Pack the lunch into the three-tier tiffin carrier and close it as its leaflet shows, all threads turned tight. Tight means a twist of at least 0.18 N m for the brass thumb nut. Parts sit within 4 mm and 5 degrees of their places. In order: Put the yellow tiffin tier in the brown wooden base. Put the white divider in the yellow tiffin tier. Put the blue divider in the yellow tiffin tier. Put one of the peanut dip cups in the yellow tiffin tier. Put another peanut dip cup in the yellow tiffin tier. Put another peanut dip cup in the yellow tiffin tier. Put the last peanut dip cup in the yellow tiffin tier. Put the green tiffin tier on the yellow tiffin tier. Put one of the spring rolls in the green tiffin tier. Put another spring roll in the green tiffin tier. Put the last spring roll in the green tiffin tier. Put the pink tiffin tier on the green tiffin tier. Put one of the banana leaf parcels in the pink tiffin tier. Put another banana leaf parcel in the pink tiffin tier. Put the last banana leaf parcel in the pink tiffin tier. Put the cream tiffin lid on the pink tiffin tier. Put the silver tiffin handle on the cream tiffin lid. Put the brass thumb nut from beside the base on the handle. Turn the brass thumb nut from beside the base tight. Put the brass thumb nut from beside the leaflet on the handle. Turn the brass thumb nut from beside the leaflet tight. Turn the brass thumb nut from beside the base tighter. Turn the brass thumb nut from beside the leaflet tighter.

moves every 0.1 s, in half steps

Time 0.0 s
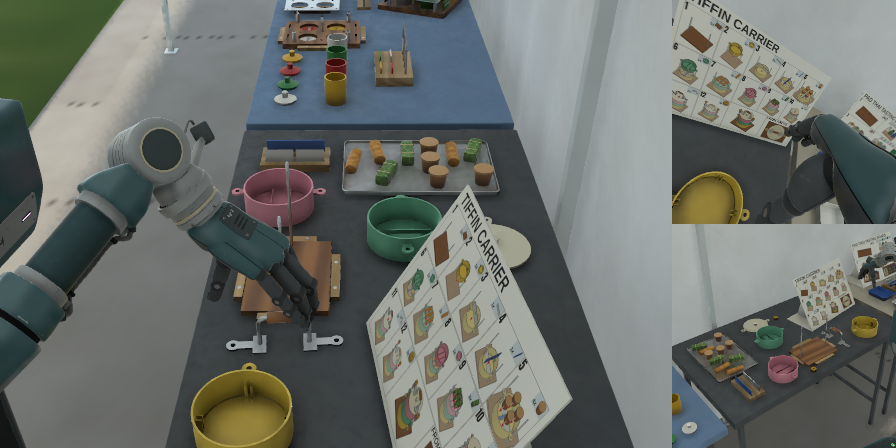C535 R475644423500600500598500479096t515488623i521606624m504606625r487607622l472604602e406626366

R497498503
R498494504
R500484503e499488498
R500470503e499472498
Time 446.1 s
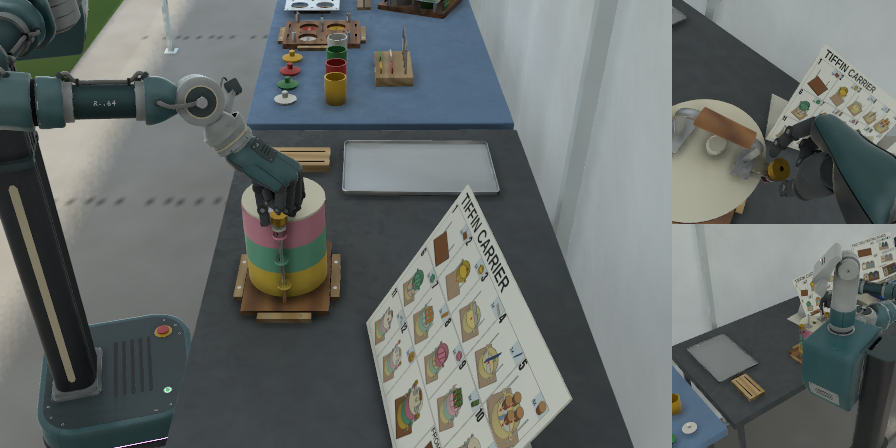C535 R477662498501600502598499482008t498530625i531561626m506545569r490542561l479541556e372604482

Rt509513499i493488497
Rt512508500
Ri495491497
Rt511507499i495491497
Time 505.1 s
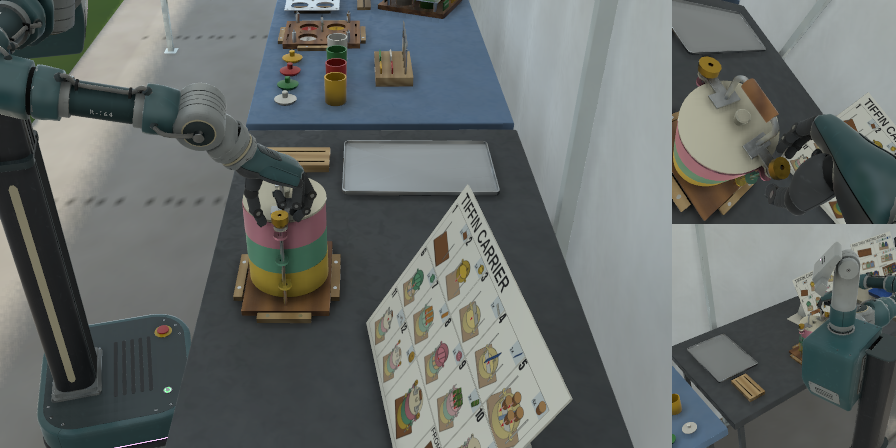C535 R477663497502600499593498537040t515519624i523574625m507575626r490540566l479539560e375595482

hold
hold
hold
hold
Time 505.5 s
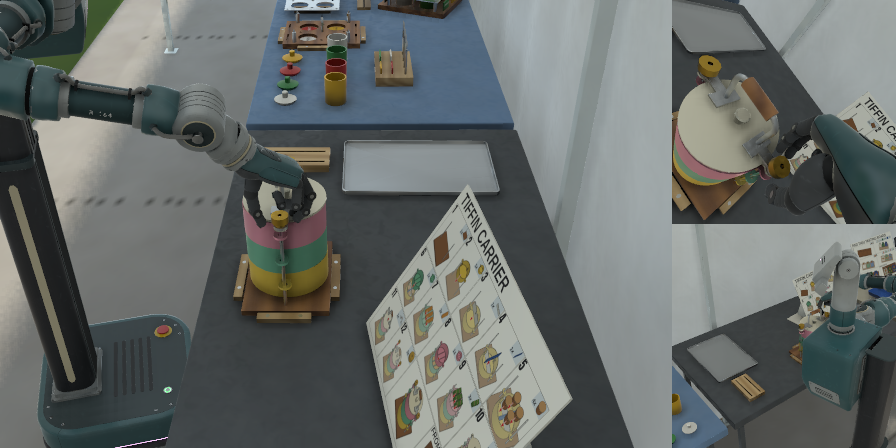C535 R477663497502600499593498537040t515519624i523574625m507575626r490540566l479539560e374595482

hold
hold
hold
hold
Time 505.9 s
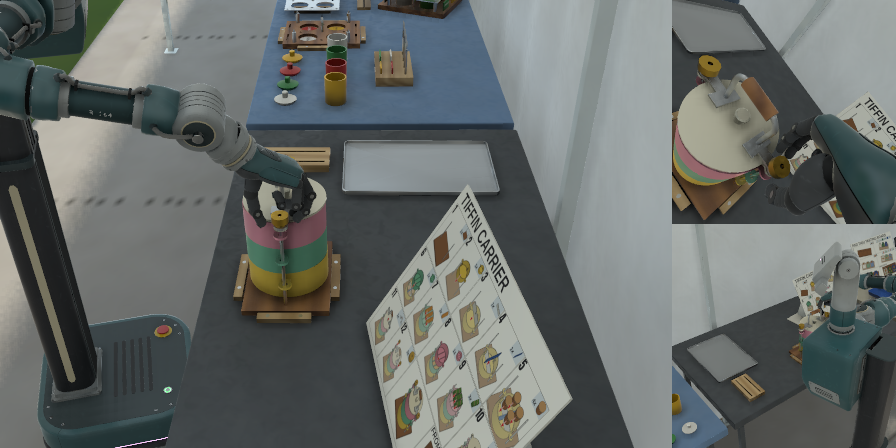C535 R477663497502600499593498537040t515519624i523574625m507575626r490540566l479539560e374595482

hold
hold
hold
Rt500501500i500499500m500498499
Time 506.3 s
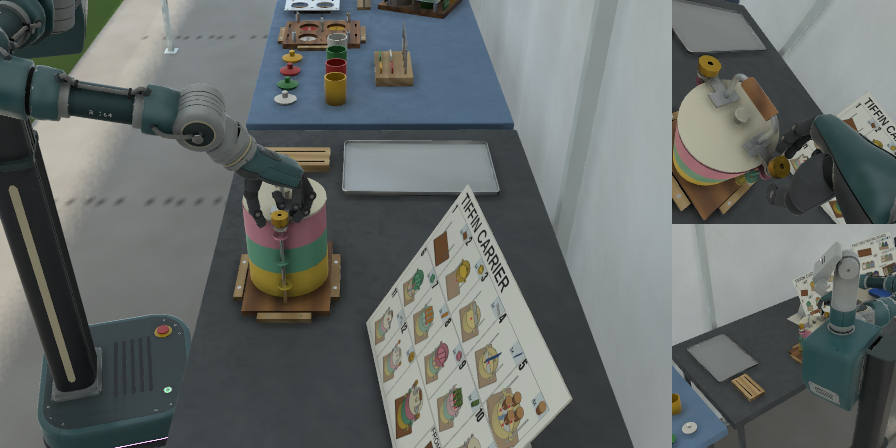C535 R476663497502600499593498537040t515519624i523574625m507575626r490540566l479539560e374595482

Rt500505500i500495500m500494499
hold
Rt500505500i500495500m500495500
Rt500504500i500495500m500496500
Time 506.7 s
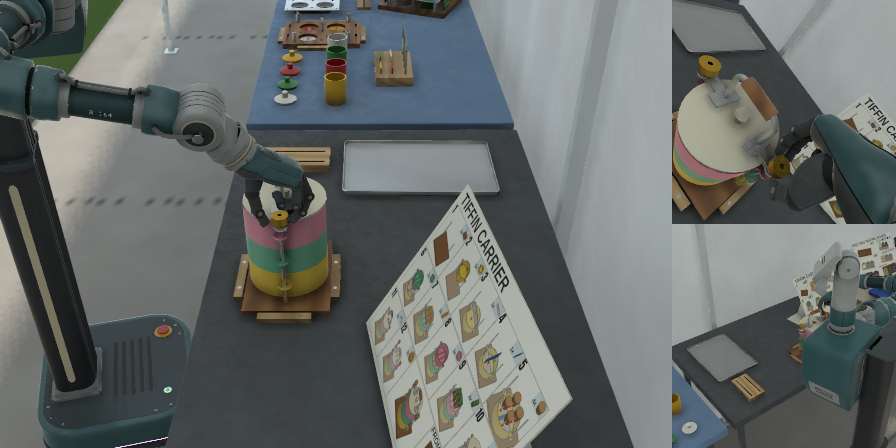C535 R476663497502600499593498537029t515524624i523569625m507568625r490540566l479539560e374595482

Rt500504500i500495500m500496500
Rt500504500i500495500m500495500
R497500503t499505500i500500499m500501500
Rt499505500i500501500
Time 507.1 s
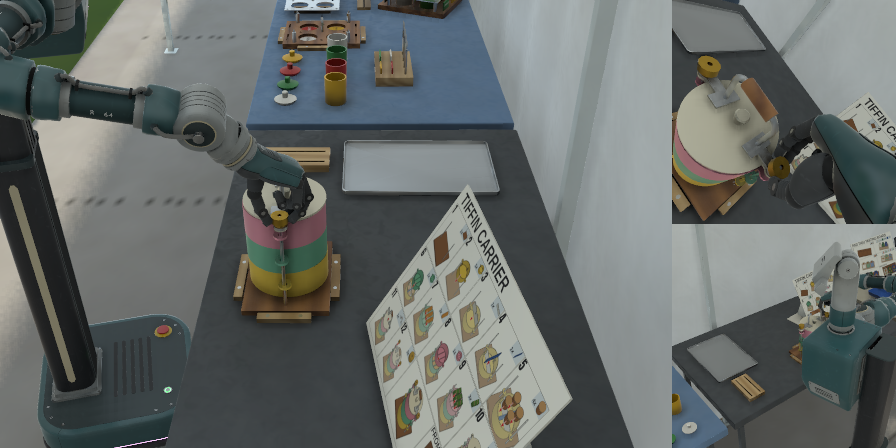C535 R477663497502600499593498537023t515528625i524566625m507567625r490540566l479539560e374595482

Rt500507498i500495499m499496499
Rt502517494i499487497m499488496r500500498l500500498
Rt503527488i498481494m499482493r500500497
Rt503529488i497482494m499483493l501500497
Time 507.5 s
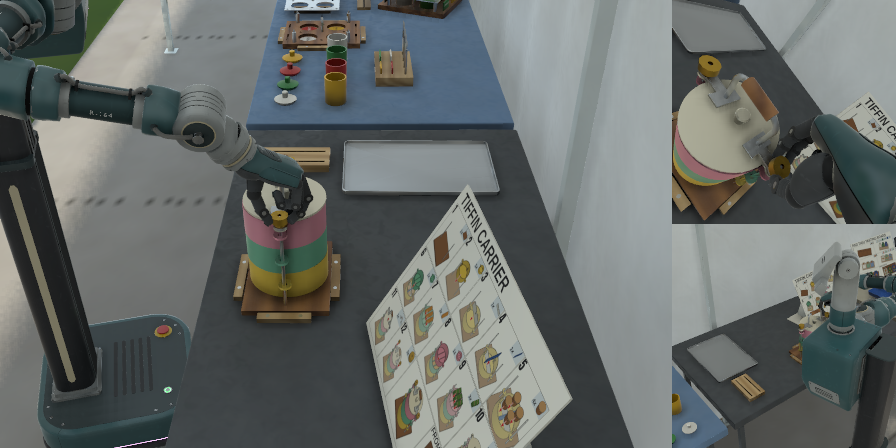C535 R477663497502600499593498537018t515531624i524564625m506564625r490540564l479539558e374595482

R498498501500508500500t503530488r500500497
R498498501500522500500r500500497l501501497
R498498501499530498500
R497498500499532498500t505530487r500500497l500500498
